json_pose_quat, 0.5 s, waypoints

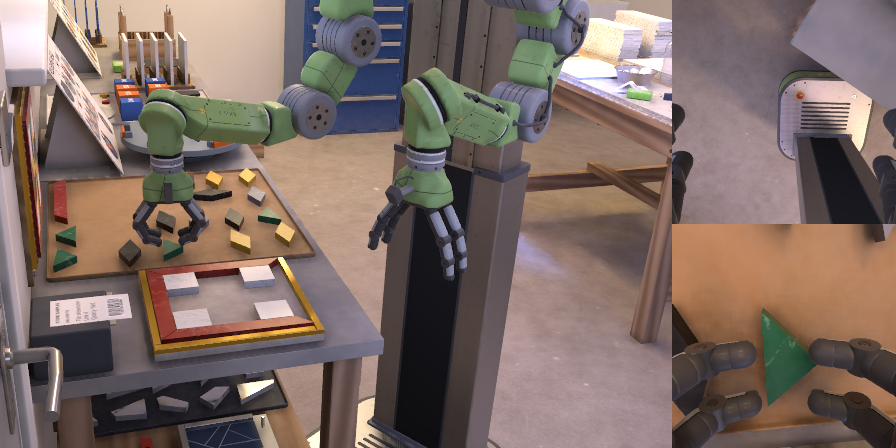R 443 -283 27, 0 0 -100, -80 60 0, 30, tips 18 -23 130, 18 23 130, -18 23 130, -18 -23 130. L 330 205 137, 0 0 -100, 0 -100 0, 126, tips 18 74 147, 18 -74 147, -18 -74 147, -18 74 147. Base. Camera 1304 841 682, -71 -59 -40, -65 76 5
{"right": {"position": [0.443, -0.283, 0.027], "rotation": [0.000, 0.445, -0.895, 0.000], "gripper": 0.030, "thumb": [0.018, -0.023, 0.130], "index": [0.018, 0.023, 0.130], "middle": [-0.018, 0.023, 0.130], "ring": [-0.018, -0.023, 0.130]}, "left": {"position": [0.330, 0.205, 0.137], "rotation": [0.000, 1.000, 0.000, -0.001], "gripper": 0.126, "thumb": [0.018, 0.074, 0.147], "index": [0.018, -0.074, 0.147], "middle": [-0.018, -0.074, 0.147], "ring": [-0.018, 0.074, 0.147]}, "base": [0.000, 0.000, 0.000]}

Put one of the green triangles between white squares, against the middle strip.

{"right": {"position": [0.444, -0.283, 0.014], "thumb": [0.018, -0.022, 0.130]}}
